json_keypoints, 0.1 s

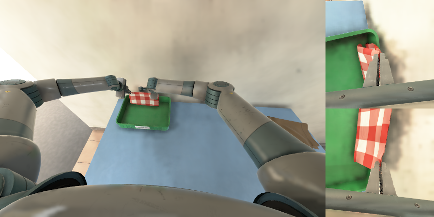R 753 121 158, 56 6 -83, 83 1 56, 3. L 751 338 158, 56 -4 -83, 83 1 56, 4. Base. Head 5 52. Camera 132 9 779, 61 5 -79, 9 -100 0
{"right": {"points": [685.9, 113.4, 257.2, 743.4, 120.8, 151.5, 762.6, 121.0, 164.5]}, "left": {"points": [683.2, 343.2, 257.1, 760.3, 337.9, 164.6, 740.8, 337.7, 151.3]}, "base": [0.0, 0.0, 0.000], "head": [0.089, 0.909]}

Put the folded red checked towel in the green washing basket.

{"right": {"points": [664.6, 113.0, 253.8, 722.9, 120.1, 148.7, 739.5, 120.3, 159.9]}, "left": {"points": [661.5, 343.3, 253.5, 737.1, 337.9, 160.0, 720.5, 337.7, 148.7]}}
